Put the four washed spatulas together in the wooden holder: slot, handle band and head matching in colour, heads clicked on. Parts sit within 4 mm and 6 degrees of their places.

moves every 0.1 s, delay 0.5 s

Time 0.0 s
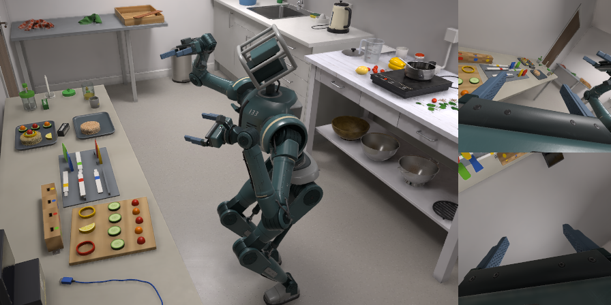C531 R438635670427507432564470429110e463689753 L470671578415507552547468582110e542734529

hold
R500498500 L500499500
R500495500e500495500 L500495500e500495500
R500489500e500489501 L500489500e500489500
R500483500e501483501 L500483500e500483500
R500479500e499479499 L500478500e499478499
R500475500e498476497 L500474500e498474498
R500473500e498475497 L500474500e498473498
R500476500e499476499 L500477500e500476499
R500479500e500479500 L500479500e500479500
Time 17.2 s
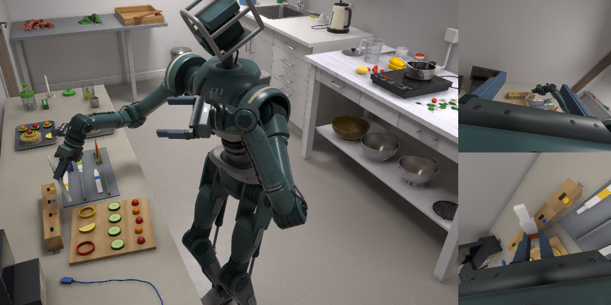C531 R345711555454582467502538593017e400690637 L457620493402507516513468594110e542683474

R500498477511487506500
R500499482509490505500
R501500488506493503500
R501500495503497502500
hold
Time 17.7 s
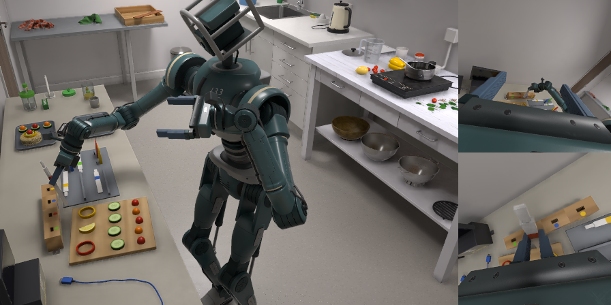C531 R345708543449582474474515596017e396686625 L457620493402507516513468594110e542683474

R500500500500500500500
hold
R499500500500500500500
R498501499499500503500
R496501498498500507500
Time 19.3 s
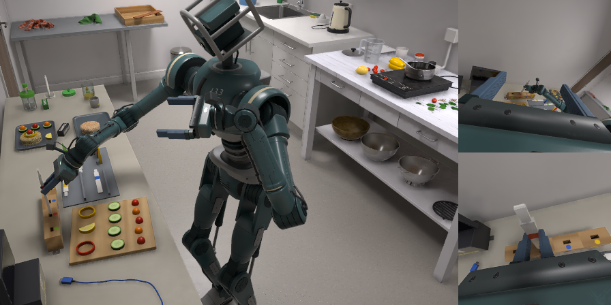C531 R341710535428563469461501592017e397688624 L457620493402507517513468594110e542683474

R501520500
R501515500
R501510500
R501505500
R500502500
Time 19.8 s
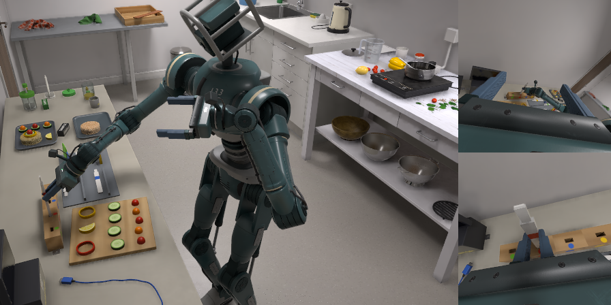C531 R341719535428562469461500592017e400691624 L457620493402507517513468594110e542683474

hold
hold
R500501500500500499516
hold
hold
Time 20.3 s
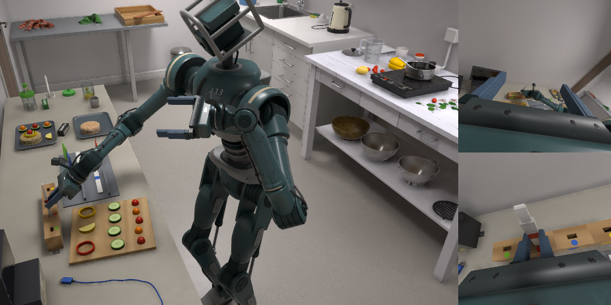C531 R341725535428562469461500592017e401693624 L457620493402507517513468594110e542683474

hold
hold
hold
R502498501
R506495503
R513491507
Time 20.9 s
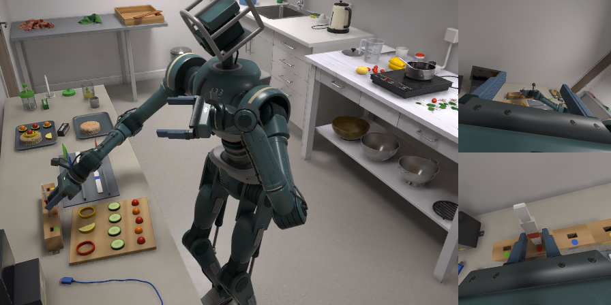C531 R341725535429563469461500592033e401693624 L457620493402507517513468594110e542683474

R519486510500501500500e499499513
R519488515498503497500e499498515
R512494519496506493500
R505499524494509489500
R503502525493511487500
R503503528493512487500
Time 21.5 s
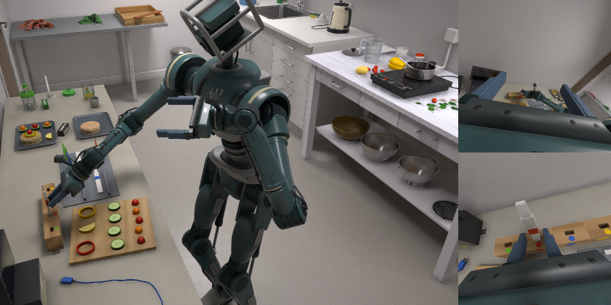C531 R346721537428563469461500592033e401693627 L457620493402507517513468594110e542683474

R504502528492512487500
R503501530491512488493
R503501531490512489500
R503501532489512490500
R503501533489513490500
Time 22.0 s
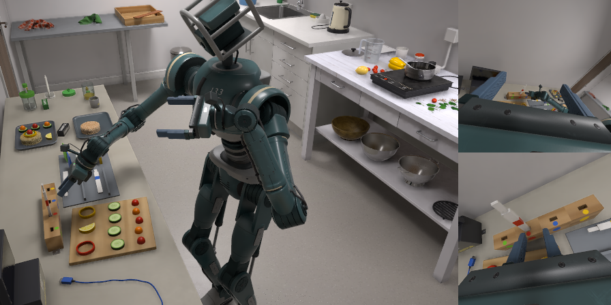C531 R350720549436572473478516596033e402693637 L457620493402507517513468594110e542683474

R503501533488513491500
R503501533488512491500e511492536
R503502533488512491500e511489536
R503503532489512490500
R504505530490512489500
